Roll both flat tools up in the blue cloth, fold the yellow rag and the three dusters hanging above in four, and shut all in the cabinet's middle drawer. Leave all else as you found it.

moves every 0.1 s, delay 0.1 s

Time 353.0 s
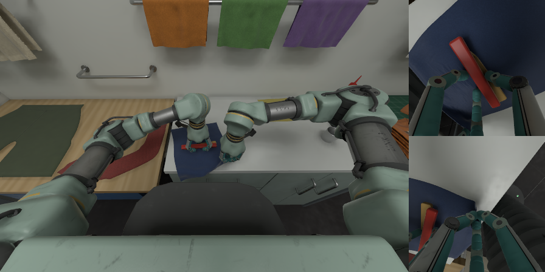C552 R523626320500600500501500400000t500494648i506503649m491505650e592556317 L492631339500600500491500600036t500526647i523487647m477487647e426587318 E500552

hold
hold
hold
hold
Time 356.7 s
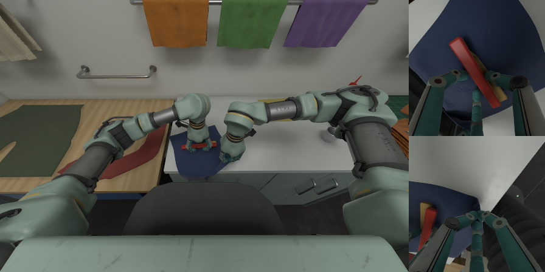C552 R523626320500600500501500400000t500494648i506503649m491505650e592556317 L492631339500600500491500600036t500526646i523487647m477487647e426587318 E500552

Lt500499501
hold
hold
Lt500505500i504497500m496498500
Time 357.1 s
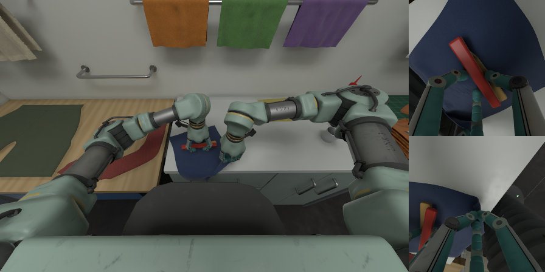C552 R523626320500600500501500400000t500494648i506503649m491505650e592556317 L492631339500600500491500600036t500526647i523487647m477487647e426587318 E500552

L499498498t500508500i506496500m494497500
Lt500509500m495497500
L499497499t500508500
Lt500504500
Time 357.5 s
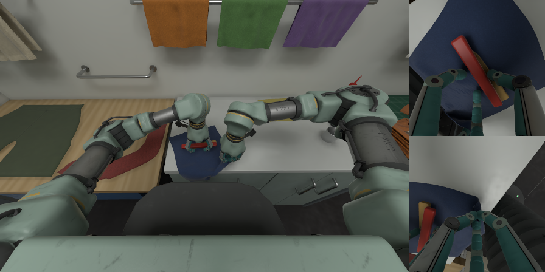C552 R523626320500600500501500400000t500494648i506503649m491505650e592556317 L492631338500600500491500600048t500532647i527484647m473484647e426586318 E500552

Lt500499500
L500498499t500497500
L500498499
hold
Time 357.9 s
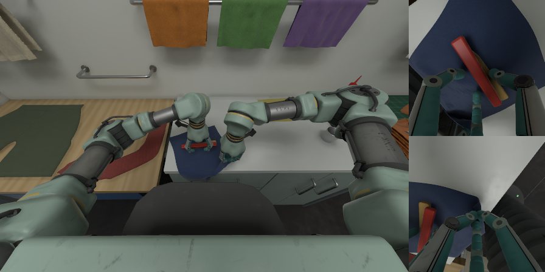C552 R523626320500600500501500400000t500494648i506503649m491505650e592556317 L492631338500600500491500600050t500534647i529483647m471484647e426586318 E500552

hold
hold
hold
L499494499
L499490499
